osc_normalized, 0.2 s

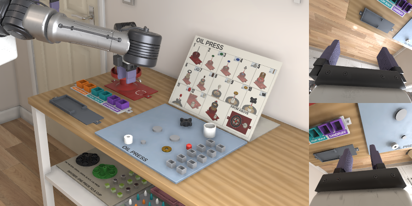R 376 -391 175, 0 0 -100, -42 -91 0, 44. L 378 -30 387, 0 0 -100, -12 -99 0, 94. Base. Camera -989 -1202 837, 80 41 -44, 46 -89 1

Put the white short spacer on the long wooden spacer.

[-0.225, -0.133, -0.132, -0.003, -0.006, -0.100, 0.05, 0.000, 0.000, 0.000, 0.000, 0.000, 0.000, -1.00, 0.000, 0.000, 0.000]
